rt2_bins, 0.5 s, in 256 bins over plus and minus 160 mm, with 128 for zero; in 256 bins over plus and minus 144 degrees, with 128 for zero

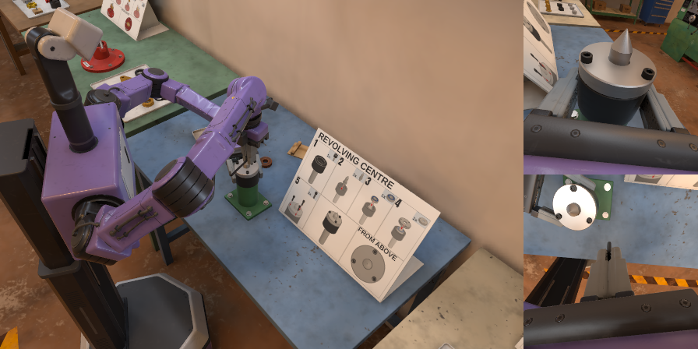R 457 -44 1070, 0 0 -100, 65 -76 0, 4. L 462 30 926, 1 -98 -19, -100 -1 1, 74. Base. Camera 282 -899 1883, 17 68 -71, 97 -25 -1

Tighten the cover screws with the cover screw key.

0 127 127 128 128 128 129 255 128 128 128 128 128 128 85 128 128 128
